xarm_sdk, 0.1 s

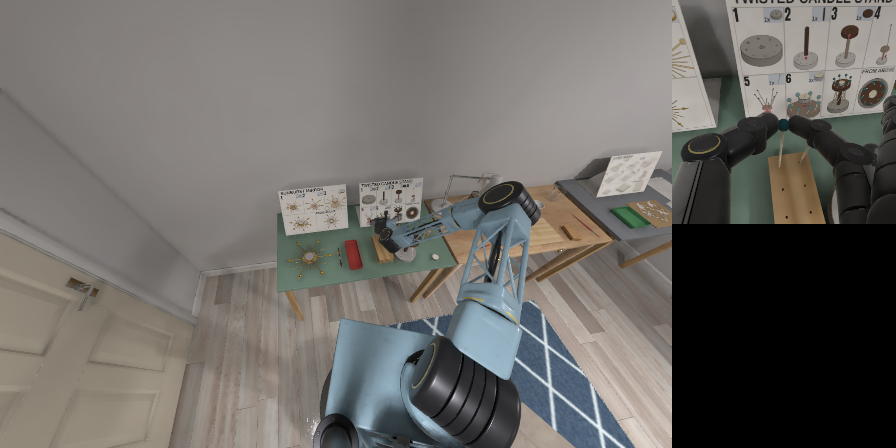R 837 107 1015, 85 12 -51, 14 -99 0, 8, tips 0 -17 175, 30 106 171, 0 14 177, -30 103 173. Base. Camera 13 218 2011, 60 11 -79, 18 -98 0
arm.set_servo_cartesian([836.6, 106.6, 1014.7, 179.5, -59.0, 8.8])
arm.set_gripper_position(44)
arm.move_thumb(0.0, -17.2, 175.1)
arm.move_index(30.3, 106.5, 171.2)
arm.move_middle(0.0, 13.9, 177.4)
arm.move_ring(-30.3, 103.0, 173.4)
base.move(0.0, 0.0, 0.0)

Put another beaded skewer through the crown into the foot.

arm.set_servo_cartesian([837.6, 106.4, 1053.8, 179.5, -59.0, 8.8])
arm.set_gripper_position(0)
arm.move_thumb(0.0, -6.2, 170.9)
arm.move_index(30.3, 105.1, 172.1)
arm.move_middle(0.0, -4.7, 169.1)
arm.move_ring(-30.3, 108.0, 169.8)
